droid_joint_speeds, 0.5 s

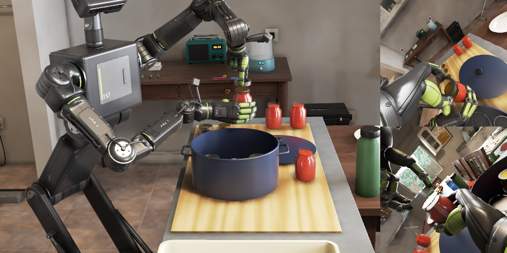R joints 46 -2 -71 93 -19 -42 146, 470 268 1024, 15 98 -8, 99 -15 0, 52, tips 16 11 124, 20 77 125, 4 78 125, -13 80 121, -28 82 109. L joints 130 24 -129 82 116 -115 157, 464 257 1112, -4 1 -100, 46 -89 -3, 51, tips 15 -13 124, 24 -80 125, 6 -79 125, -10 -43 56, -22 -42 51. Torso joints 411. Base. Camera 1488 -1437 1634, -56 76 -33, 81 58 -5

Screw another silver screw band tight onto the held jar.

[0.00, 0.00, 0.00, 0.00, 0.01, 0.00, 0.00, 0.61, 0.000, 0.000, 0.000, 0.000, 0.000, 0.000, 0.000, 0.000, 0.000, 0.000, 0.000, 0.000, 0.000, 0.000, 0.000, 0.00, 0.00, 0.00, -0.01, 0.01, 0.00, 0.01, 0.62, 0.000, 0.000, 0.000, 0.000, 0.000, 0.000, 0.000, 0.000, 0.000, 0.000, 0.000, 0.000, 0.000, 0.000, 0.000, -0.002, 0.000, 0.000, 0.000]
